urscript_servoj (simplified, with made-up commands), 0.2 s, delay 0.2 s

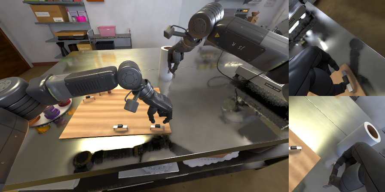R joints 119 32 -85 78 -97 77 -147, 633 -134 195, 0 1 -100, 97 26 0, 5, tips 15 33 123, 15 62 125, 7 45 63, -10 43 55, -22 42 51. L joints 107 24 -84 103 107 -61 -14, 417 -60 77, 0 0 -100, 5 100 0, 17, tips 15 -24 125, 15 -69 125, 6 -44 74, -10 -40 66, -21 -39 60. Torso joints 176. Base. Head 0 30. Camera 173 -1 416, 76 0 -65, 0 -100 0
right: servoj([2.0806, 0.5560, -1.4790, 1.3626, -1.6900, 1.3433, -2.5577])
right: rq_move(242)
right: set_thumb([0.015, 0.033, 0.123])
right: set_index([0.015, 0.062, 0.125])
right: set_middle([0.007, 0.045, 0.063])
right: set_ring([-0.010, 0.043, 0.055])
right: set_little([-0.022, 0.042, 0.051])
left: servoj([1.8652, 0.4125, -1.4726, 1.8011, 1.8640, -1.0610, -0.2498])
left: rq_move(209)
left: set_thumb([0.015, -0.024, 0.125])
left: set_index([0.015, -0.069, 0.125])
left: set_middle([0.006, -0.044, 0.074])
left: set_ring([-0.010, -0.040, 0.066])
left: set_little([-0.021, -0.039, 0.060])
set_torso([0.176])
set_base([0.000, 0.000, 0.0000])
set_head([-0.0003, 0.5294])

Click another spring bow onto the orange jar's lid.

right: rq_move(255)
right: set_thumb([0.016, 0.047, 0.119])
right: set_index([0.017, 0.048, 0.120])
right: set_ring([-0.010, 0.044, 0.055])
left: servoj([1.8165, 0.4226, -1.4999, 1.8220, 1.8127, -1.0257, -0.2527])
left: rq_move(208)
left: set_index([0.014, -0.069, 0.125])
left: set_middle([0.006, -0.044, 0.075])
left: set_ring([-0.010, -0.040, 0.067])
set_base([0.000, 0.000, -0.0003])
set_head([0.0011, 0.5276])
